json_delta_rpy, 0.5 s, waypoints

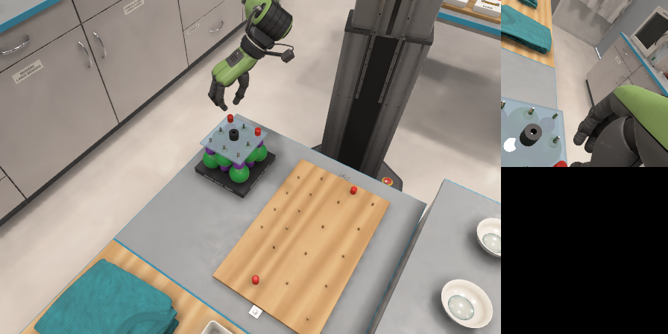R 388 -356 171, 2 -9 -100, 69 -72 8, 19, tips 15 30 124, 24 64 125, 6 64 125, -10 41 63. Base. Camera 1075 -87 843, -59 -19 -79, -30 96 0

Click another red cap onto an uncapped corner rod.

{"arm": {"position": {"x": 0.0, "y": 0.0, "z": -0.4}, "thumb": {"thumb_x": 0.1, "thumb_y": -0.2, "thumb_z": -0.1}, "index": {"index_x": -0.5, "index_y": -0.1, "index_z": 0.1}, "middle": {"middle_x": 0.0, "middle_y": -0.3, "middle_z": 0.1}, "ring": {"ring_x": 0.0, "ring_y": -0.7, "ring_z": 3.0}}, "base": {"forward": 0.0, "left": 0.0, "turn_left": 3.0}}
